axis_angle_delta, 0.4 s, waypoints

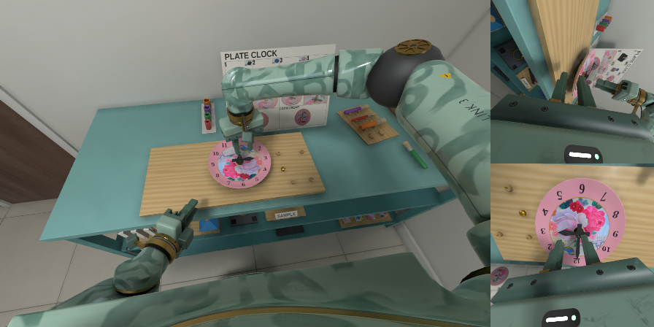R 496 -55 124, -4 -4 -100, -27 96 -3, 34. L 341 110 79, 82 -37 -44, 40 -19 90, 20. Base. Head -8 56. Camera 130 -10 581, 56 -8 -83, -14 -99 0

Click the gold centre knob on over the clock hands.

right position: -0.9 -3.2 0.2; rotation: -0.07 0.15 0.99 37.4
left position: 0.0 0.0 0.0
base: 0.0 0.0 0.0
